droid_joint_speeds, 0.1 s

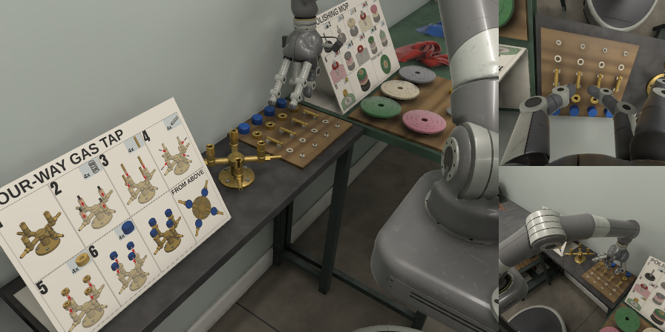R joints 58 51 45 78 -59 88 -131, 583 -311 121, -12 8 -99, -8 99 10, 20, tips 0 -23 176, 30 124 158, 0 20 178, -30 124 158. Torso joints 700. Base. Camera 8 666 727, 49 -62 -61, -79 -62 0

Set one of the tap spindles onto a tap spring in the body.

[-0.07, 0.31, -0.19, -0.44, -0.04, 0.00, -0.05, 0.87, 0.000, 0.000, 0.000, 0.000, 0.000, 0.000, 0.000, 0.000, 0.000, 0.000, 0.000, 0.000, 0.000, 0.000, 0.000, 0.00]
